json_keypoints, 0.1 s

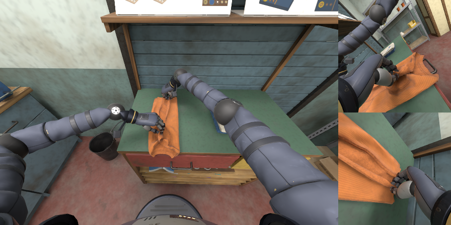R 733 -7 831, 25 -24 -94, 29 94 -17, 0, tips 16 42 123, 21 57 125, 4 57 125, -12 52 122, -28 55 109. L 445 48 851, 1 -40 -92, -2 92 -40, 0, tips 16 -43 123, 21 -57 125, 4 -55 125, -12 -51 122, -28 -53 109. Base. Head 0 47. Camera 130 0 1332, 68 0 -73, 0 -100 0
{"right": {"points": [702.9, 22.3, 943.5, 729.7, -16.1, 832.5, 735.5, 3.0, 829.2], "thumb": [15.7, 41.5, 123.2], "index": [21.2, 56.7, 124.9], "middle": [3.7, 56.9, 124.6], "ring": [-12.4, 52.2, 121.9], "little": [-27.7, 54.5, 109.3]}, "left": {"points": [443.9, 96.7, 961.2, 444.6, 57.6, 847.3, 444.9, 39.3, 855.4], "thumb": [16.1, -42.6, 122.9], "index": [21.2, -56.8, 125.4], "middle": [4.1, -54.8, 124.7], "ring": [-12.5, -50.6, 121.6], "little": [-27.6, -52.6, 109.3]}, "base": [0.0, 0.0, 0.000], "head": [-0.002, 0.819]}

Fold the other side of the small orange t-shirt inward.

{"right": {"points": [702.6, 21.5, 942.9, 729.9, -16.2, 831.8, 735.7, 2.6, 828.6], "thumb": [15.8, 44.5, 122.0], "index": [20.9, 54.7, 124.5], "middle": [3.8, 56.3, 125.0], "ring": [-12.4, 52.1, 121.9], "little": [-27.6, 55.1, 109.3]}, "left": {"points": [444.0, 96.5, 959.8, 444.6, 57.9, 845.7, 444.9, 39.5, 853.7], "thumb": [16.9, -54.5, 117.8], "index": [20.0, -47.5, 122.2], "middle": [4.6, -52.6, 123.5], "ring": [-12.5, -51.4, 121.6], "little": [-27.6, -52.6, 109.4]}, "base": [-0.1, 0.0, 0.000]}
